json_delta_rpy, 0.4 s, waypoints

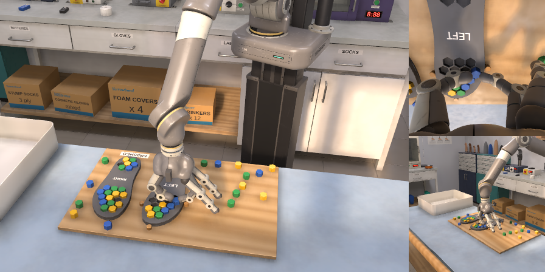R 668 19 42, -1 4 -100, -37 93 4, 13, tips 0 -21 158, 30 116 164, 0 15 160, -30 116 164. Base. Camera 1385 535 862, -71 -42 -56, -52 86 1

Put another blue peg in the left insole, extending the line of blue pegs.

{"arm": {"position": {"x": -1.4, "y": 1.4, "z": 9.9}, "rotation": {"roll": 0.3, "pitch": 0.4, "yaw": 0.0}, "grip": 0.14, "thumb": {"thumb_x": 0.0, "thumb_y": -2.5, "thumb_z": 0.0}, "index": {"index_x": 0.0, "index_y": 4.0, "index_z": -3.0}, "middle": {"middle_x": 0.0, "middle_y": 6.5, "middle_z": 0.0}, "ring": {"ring_x": 0.0, "ring_y": 4.0, "ring_z": -3.0}}, "base": {"forward": 0.1, "left": 0.0, "turn_left": 0.0}}
